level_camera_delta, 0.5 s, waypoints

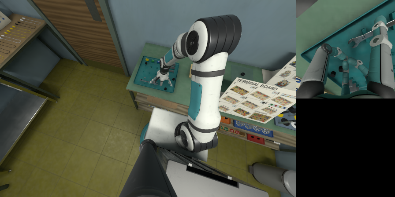R 119 777 463, 0 100 0, 15 0 99, 9, tips 0 -12 132, 100 -32 140, 8 11 132, -7 10 132, -99 -32 140. Base. Camera 818, 0 93 36, 100 0 0

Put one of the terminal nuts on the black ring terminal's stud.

R540480510500500500491t500504497i500500501m497497497r503497497l499500500 B500499500
